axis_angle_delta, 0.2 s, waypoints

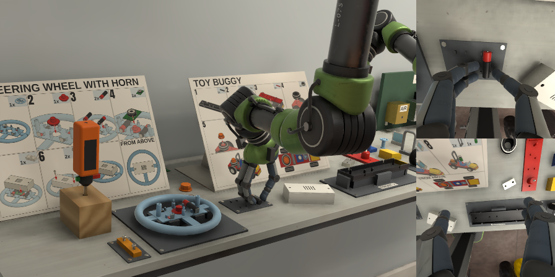R 618 -140 193, 14 5 -99, 30 -95 0, 126, tips 0 -75 146, 12 74 147, -12 74 147. L 447 185 16, 0 0 -100, 25 -97 0, 23, tips 0 20 146, 12 -20 147, -12 -20 147. Base. Camera -691 721 524, 90 -32 -28, -31 -95 7

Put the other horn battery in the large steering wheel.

right position: 0.0 0.0 0.0; rotation: 0.88 -0.48 0.03 0.1
left position: 0.0 0.0 -0.6; gripper: 2.3; thumb: 0.0 0.0 0.0; index: 0.0 -0.1 0.0; middle: 0.0 0.0 0.0
base: 0.0 0.0 0.0
